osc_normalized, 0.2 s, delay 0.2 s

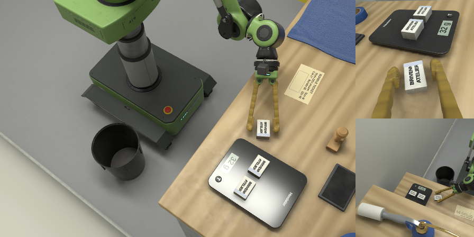R 794 -227 27, 41 -71 -57, -87 -50 0, 56. Camera 946 -671 966, -35 31 -88, 80 59 -11

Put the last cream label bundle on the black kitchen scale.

[0.000, 0.000, 0.000, 0.000, 0.000, 0.000, -0.16]
